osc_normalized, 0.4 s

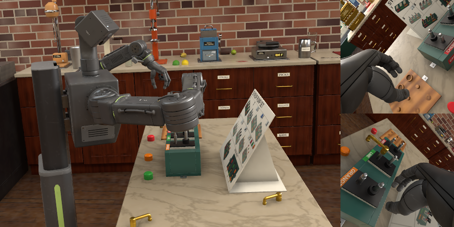R 393 -107 986, 0 1 -100, 37 93 1, 29, tips 12 19 105, 20 60 106, 6 61 105, -8 34 56, -18 33 50. L 391 332 1052, 1 0 -100, -85 52 -1, 33, tips 12 -17 105, 20 -62 105, 5 -62 105, -8 -34 55, -18 -33 50. Base. Camera -112 -1643 1448, 26 93 -25, 96 -28 -5

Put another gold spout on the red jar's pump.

[0.040, -0.578, -0.122, -0.007, -0.001, -0.001, 0.27, 0.000, 0.000, 0.000, 0.000, 0.000, 0.000, 0.000, 0.000, 0.000, 0.000, 0.000, 0.000, 0.000, 0.000, 0.000, 0.000, -0.002, 0.001, 0.000, 0.000, 0.000, 0.20, 0.000, 0.000, 0.000, 0.000, 0.000, 0.000, 0.000, 0.000, 0.000, 0.000, 0.000, 0.000, 0.000, 0.000, 0.000, 0.000, 0.000, 0.000]
